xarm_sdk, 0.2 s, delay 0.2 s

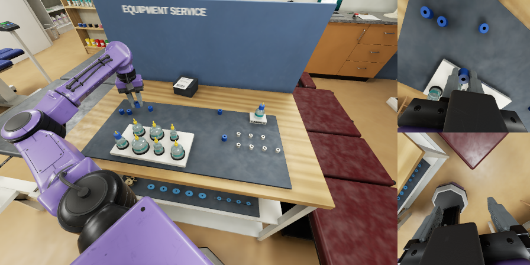R 401 -300 212, 0 0 -100, -8 -100 0, 94. L 365 636 133, 1 1 -100, 80 -60 0, 23. Base. Head 41 48. Camera 110 52 571, 51 44 -74, 65 -76 0
right.set_servo_cartesian([400.5, -300.4, 212.2, 179.8, 0.1, -4.3])
right.set_gripper_position(850)
left.set_servo_cartesian([364.8, 636.0, 132.9, -180.0, -0.9, 53.4])
left.set_gripper_position(207)
base.move(0.0, 0.0, 0.0)
head.move(40.8, 47.7)

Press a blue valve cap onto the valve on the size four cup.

left.set_servo_cartesian([309.7, 581.8, 156.5, -179.8, -0.4, 54.1])
left.set_gripper_position(0)
base.move(0.0, -0.1, 0.0)
